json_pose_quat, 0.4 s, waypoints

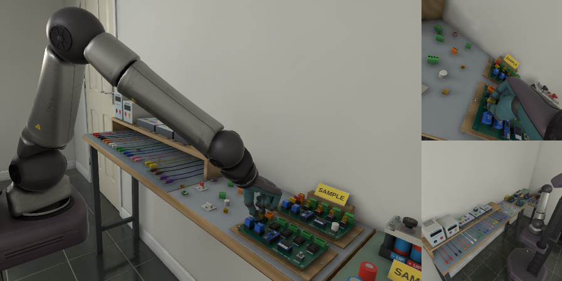R 464 -371 36, 8 -3 -100, 99 -10 8, 0, tips 14 45 122, 16 59 127, 6 45 63, -10 43 56, -22 42 51. Base. Camera -24 -720 375, 65 72 -24, 75 -66 6
{"arm": {"position": [0.464, -0.371, 0.036], "rotation": [0.037, 0.743, 0.668, 0.022], "gripper": 0.000, "thumb": [0.014, 0.045, 0.122], "index": [0.016, 0.059, 0.127], "middle": [0.006, 0.045, 0.063], "ring": [-0.010, 0.043, 0.056], "little": [-0.022, 0.042, 0.051]}, "base": [0.000, 0.000, 0.000]}

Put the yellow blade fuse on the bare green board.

{"arm": {"position": [0.463, -0.370, 0.032], "rotation": [0.034, 0.742, 0.669, 0.021], "gripper": 0.006, "thumb": [0.015, 0.031, 0.125], "index": [0.015, 0.064, 0.126], "middle": [0.006, 0.044, 0.070], "ring": [-0.010, 0.042, 0.059], "little": [-0.022, 0.041, 0.054]}}
